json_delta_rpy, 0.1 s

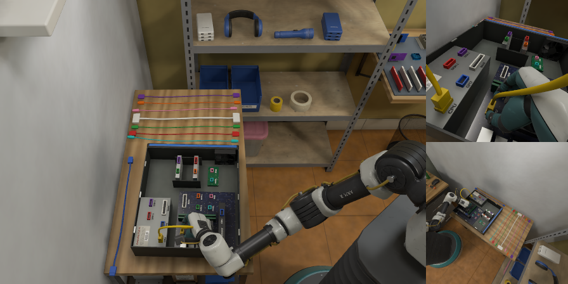R 392 -557 54, 32 -37 -87, -63 -77 9, 14, tips 15 26 124, 15 68 126, 6 43 74, -10 40 68, -21 39 59. Base. Camera 614 -118 1215, -37 -46 -81, -78 62 0

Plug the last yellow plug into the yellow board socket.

{"arm": {"position": {"x": -6.4, "y": 10.7, "z": 4.7}}}
